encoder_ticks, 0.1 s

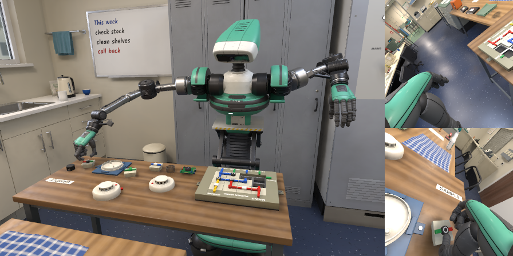R joints 73 85 -82 66 101 -35 -8, 500 -664 836, 4 -1 -100, 96 -28 4, 18, tips 17 24 106, 17 70 108, 6 44 75, -10 40 66, -21 39 60. L joints 67 123 -48 133 99 -53 20, 374 401 1035, 0 1 -100, -100 1 0, 96, tips 15 12 123, 21 -106 124, 4 -106 125, -13 -107 122, -28 -104 102. Torso joints 221. Base. Camera 1414 119 1287, -93 -26 -28, -26 96 -3
2880,3019,1119,2796,3194,1654,1959,18,17,24,106,17,70,108,6,44,75,-10,40,66,-21,39,60,2805,3445,1500,3558,3179,1443,2272,96,15,12,123,21,-106,124,4,-106,125,-13,-107,122,-28,-104,102,221,0,0,2048

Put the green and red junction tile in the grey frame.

2864,3009,1112,2786,3200,1675,1962,18,17,24,106,17,70,108,6,44,75,-10,41,66,-21,39,60,2806,3445,1499,3558,3179,1443,2272,96,15,12,123,21,-106,124,4,-106,125,-13,-107,122,-28,-104,102,221,0,0,2048
